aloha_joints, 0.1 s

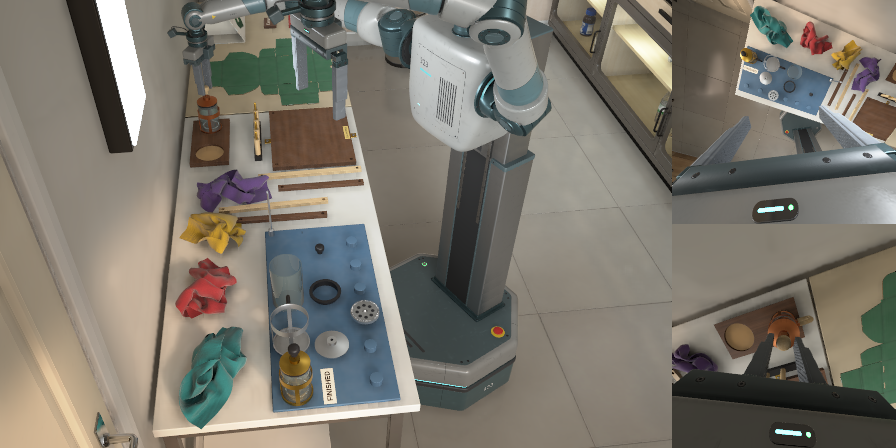R joints 74 83 -80 67 -89 84 -142, 466 -789 177, 0 0 -100, -81 -58 0, 37. L joints 147 17 -127 70 -36 98 -141, 584 142 647, 0 0 -100, 0 -100 0, 128. Torso joints 735. Base. Camera 1216 1159 1377, -41 -62 -67, -83 56 -1
[2.572, 0.292, -2.214, 1.228, -0.623, 1.719, -2.458, 1.00, 1.298, 1.455, -1.401, 1.174, -1.561, 1.462, -2.473, 0.29, 0.735, 0.000, 0.000, 0.000]

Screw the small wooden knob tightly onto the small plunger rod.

[2.571, 0.292, -2.214, 1.228, -0.623, 1.719, -2.458, 1.00, 1.294, 1.454, -1.397, 1.173, -1.561, 1.463, -2.646, 0.29, 0.735, 0.000, 0.000, 0.000]
